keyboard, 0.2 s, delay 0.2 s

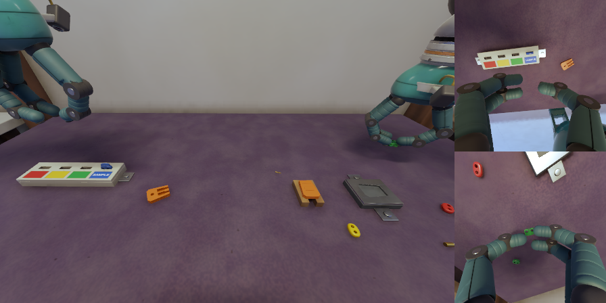R 333 194 294, 0 100 -1, -88 0 48, 7, tips 0 -14 129, 12 13 131, -12 9 129. L -235 108 222, 1 100 -1, 98 -1 -17, 22, tips 0 20 129, 12 -19 130, -12 -19 130. Base. Head 0 36. Camera 240, 0 59 81, 100 0 0

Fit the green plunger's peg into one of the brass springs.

R> x7 index 0 -1 0 B 0 -18 0.0
